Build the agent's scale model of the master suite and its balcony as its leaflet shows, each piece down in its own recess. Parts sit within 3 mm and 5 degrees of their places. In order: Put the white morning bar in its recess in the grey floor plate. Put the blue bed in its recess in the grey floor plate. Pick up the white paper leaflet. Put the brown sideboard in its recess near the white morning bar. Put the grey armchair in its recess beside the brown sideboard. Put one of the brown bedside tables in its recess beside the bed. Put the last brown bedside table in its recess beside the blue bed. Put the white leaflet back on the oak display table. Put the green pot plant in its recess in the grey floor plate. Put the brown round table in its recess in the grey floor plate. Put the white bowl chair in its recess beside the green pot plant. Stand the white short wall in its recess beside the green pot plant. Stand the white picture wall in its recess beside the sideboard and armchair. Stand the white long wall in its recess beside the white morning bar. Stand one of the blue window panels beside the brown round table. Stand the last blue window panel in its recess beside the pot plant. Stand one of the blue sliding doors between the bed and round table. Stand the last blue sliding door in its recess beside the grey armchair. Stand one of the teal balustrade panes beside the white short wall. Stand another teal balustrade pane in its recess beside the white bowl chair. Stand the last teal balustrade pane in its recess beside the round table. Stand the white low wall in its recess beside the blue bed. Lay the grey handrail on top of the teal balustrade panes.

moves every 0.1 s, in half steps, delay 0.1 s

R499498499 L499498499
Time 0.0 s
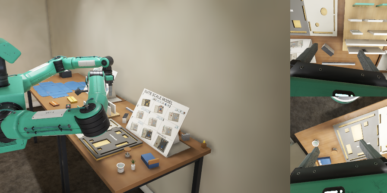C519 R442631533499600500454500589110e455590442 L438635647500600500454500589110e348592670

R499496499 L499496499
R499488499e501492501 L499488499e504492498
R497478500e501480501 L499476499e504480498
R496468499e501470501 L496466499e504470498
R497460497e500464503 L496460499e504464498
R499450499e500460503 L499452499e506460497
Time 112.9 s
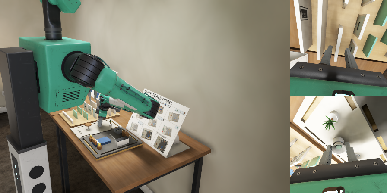C519 R427678617471594521509524403036e506615537 L403664689500600500419500441034e319573668

R503512500470500497500
R503516500467500494500
R504512498473500497500
R503506497486500498500
hold
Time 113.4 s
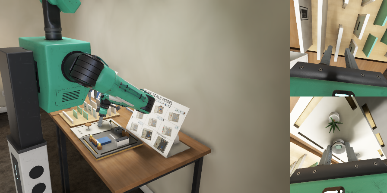C519 R427680618473596499509501400036e501613546 L403664690500600500419500441034e319573668

hold
hold
R504504496499500499516
hold
hold
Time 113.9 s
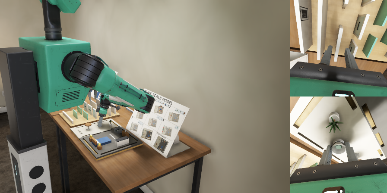C519 R428681618473596498509501400052e500613546 L403664689500600500419500441034e319573668

hold
R498484496 L500504497
R497454497 L501522499500498500500e519504506
R508434486501500499500 L503538500
R528434458501500496500 L503544500501500501500
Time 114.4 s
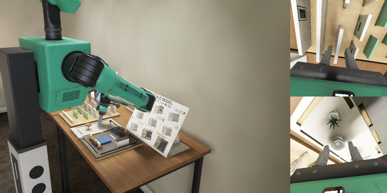C519 R428673617474597499509501400052e503609546 L403669690500600500419500441034e321574669

R548444433500500494500 L498542496501500501490
R555462417500500494500 L501528496
R559476410500500494500 L498516496500500500475
R559484407498500493500 L499506499
R560486408498500493500e555476426
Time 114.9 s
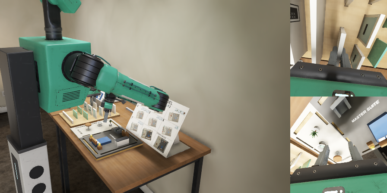C519 R443663595480598499509501400052e520604529 L403676690499600500419499441009e323577669

R562486410498500493500e552472420
R562486410498500493500e548474413
R560486408500500494500e543472409
R560486408500500494500
R560484408500500492500
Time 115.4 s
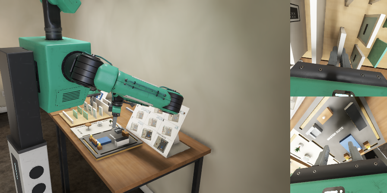C519 R461659571486599500509501400052e533596504 L403676690499600500419499441009e323577669

R560484408500500492500
R559486410498500493500e521460394
R560486411498500493500e516454392
R560484411500500494500
R559486410500500494500
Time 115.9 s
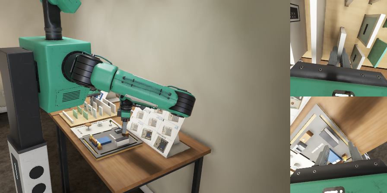C519 R478655546493600500509501400052e538585473 L403676690499600500419499441009e323577669

R559486410500500492500
R558488414500500492500
R552492423500500492500
R540496442e476462429
R519498471e487480469
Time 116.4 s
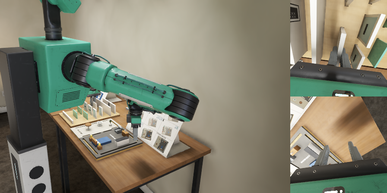C519 R493653525499600500509501400052e532574443 L403676690499600500419500441009e323577669

R504498493499500499500
hold
hold
hold
R497500500
R496500502
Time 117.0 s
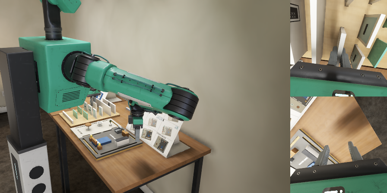C519 R493653524500600500509500400052e531573443 L403676690499600500419499441009e324577669

hold
hold
hold
L499478499
L500450497
L503424494500500503500
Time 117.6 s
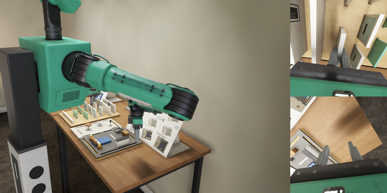C519 R493653525500600500509500400052e531574443 L403673690499600500419499441009e322575669

L507410487499500504500
L516410474500500506500
L530420459499500507500
L547442443499500507500e542488517
L558464431499500507500
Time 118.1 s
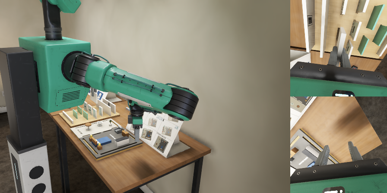C519 R493653524500600500509500400052e531573443 L409651683495600500420496441009e324570671

L561484425499500507500
L561498423
L561504423499500504500
L561504423497500506500
L562504421497500506500e591518508
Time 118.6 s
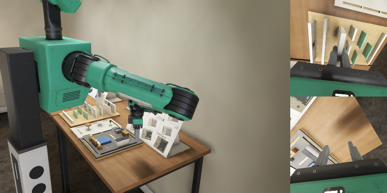C519 R493653524500600500509500400052e531573443 L426649662489599499420490441009e343575675

L563504423500498506500e591514505
L562506424500498506500
L559508424499500504500
L558518426499500504500
L557530430499500504500
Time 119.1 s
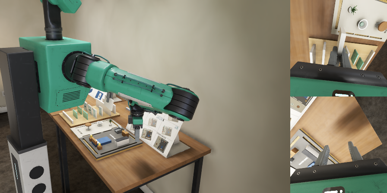C519 R493653524500600500509500400052e531573443 L444652641484599498421486440009e369581674

L543544445500500506500e577530479
L530552462499500504500e557528479
L515546478499500501500
L502534491499500501500
L499518499
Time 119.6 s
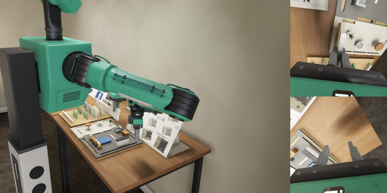C519 R493653524500600500509500400052e531574443 L453664630479598497422481440009e382589669

L497504500
hold
hold
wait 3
L496498502
hold
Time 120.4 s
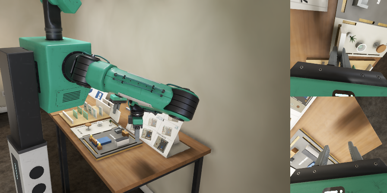C519 R493653524500600500509500400052e531574443 L453665630479598497422481440009e382589669

hold
hold
L499514499
L499526499501498501500
L499526499
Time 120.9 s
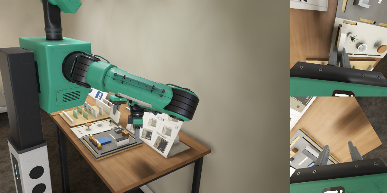C519 R493653524500600500509500400052e531574443 L453669630478598497423481440009e382591668

L499516499
L497512500
L497508500
L500504500
L503502500501500499500
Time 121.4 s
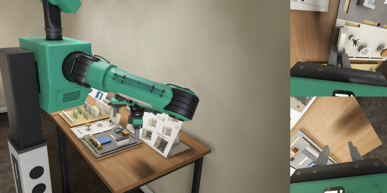C519 R493653524500600500509500400052e531574443 L453672630478598497423481439009e383593667

L500502494508502488500
L497502492515504478500
L493504493512502475500
L491506495502502477500e465498508
L491512498495502482500
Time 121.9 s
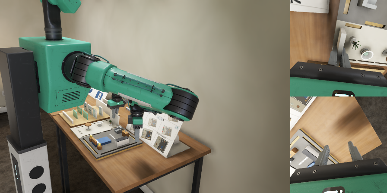C519 R493653524500600500509500400052e531574443 L452674629494600505420498441009e376593669

L493512502490500488500
L496508502
L497506500499500499500
L499504499500500500500
hold
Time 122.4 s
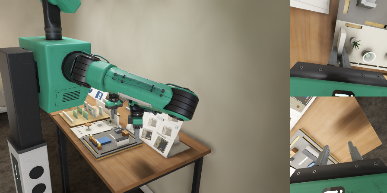C519 R493653524500600500509500400052e531573443 L452675629500600500419500441009e372593670

L497504497500500500513
hold
L499502499
hold
L497490500
